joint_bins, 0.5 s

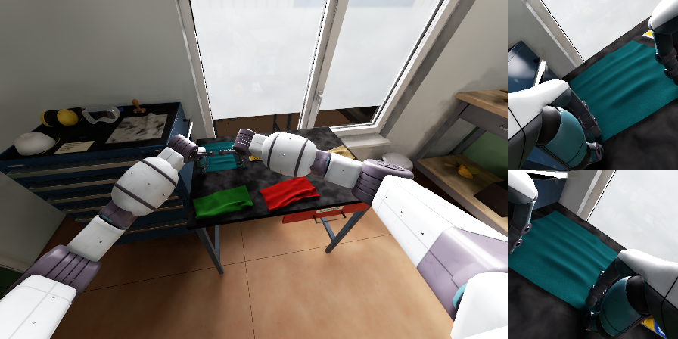R joints 85 29 -74 87 32 -69 61, 846 -51 821, 1 0 -100, 100 0 1, 10, tips 22 43 153, 30 73 155, 6 74 155. L joints 68 28 -46 89 25 -74 40, 846 134 820, 0 0 -100, -100 1 0, 10, tips 21 -43 153, 29 -74 155, 6 -73 154. Torso joints 465. Base. Head -10 45. Camera 204 -14 1427, 70 -12 -71, -17 -99 0

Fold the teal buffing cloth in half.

128 128 128 129 128 127 128 37 128 124 128 128 134 129 128 131 128 128 128 128 129 128 127 128 43 128 134 129 128 123 128 127 122 129 128 128 128 128 128 128
